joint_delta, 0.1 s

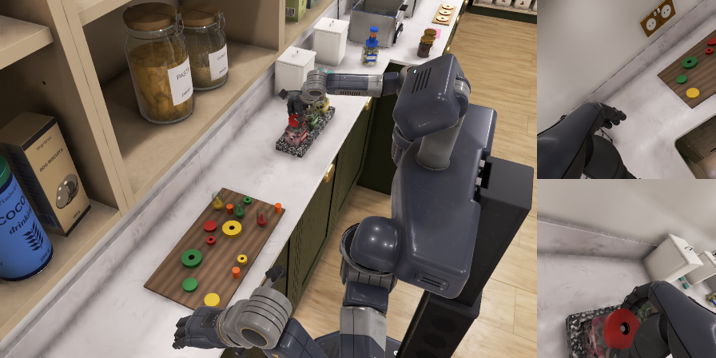R joints 72 94 -92 90 60 -72 70, 524 -462 130, 1 1 -100, 70 -72 0, 53, tips 13 11 124, 24 78 125, 7 79 125, -9 41 58, -21 40 52. L joints 103 73 -38 109 89 -107 -2, 299 456 260, 0 0 -100, -100 0 0, 96, tips 15 12 123, 21 -106 124, 4 -106 125, -13 -107 122, -28 -104 102. Torso joints 618. Base. Camera 37 760 1047, 32 -66 -68, -90 -44 0

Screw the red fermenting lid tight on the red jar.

R422507492457482355703485t503509500i499495499m500492498r499501498l500501499 L501502502499502499500500 T499 B500500500
